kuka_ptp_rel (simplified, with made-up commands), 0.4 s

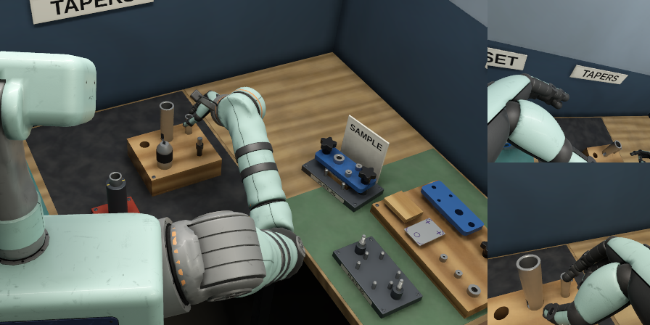R joints 33 29 -2 90 62 -76 68, 609 -232 1005, 22 63 -74, 95 -33 0, 19, tips 13 17 104, 13 62 105, 6 36 62. L joints 61 86 -23 130 -116 65 -75, 438 157 1309, 24 -89 -40, -91 -35 23, 81, tips 13 10 103, 18 -89 104, 3 -89 105. Torso joints 314. Camera -492 -159 1900, 72 -13 -68, -11 -99 8

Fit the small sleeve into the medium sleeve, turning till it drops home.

R: PTP_REL {A1 4.07, A2 -0.64, A3 1.75, A4 -10.94, A5 -7.89, A6 6.68, A7 0.79}
R: GRIP(18.9)
L: PTP_REL {A1 -0.08, A2 0.12, A3 0.12, A4 0.11, A5 0.07, A6 -0.04, A7 0.06}
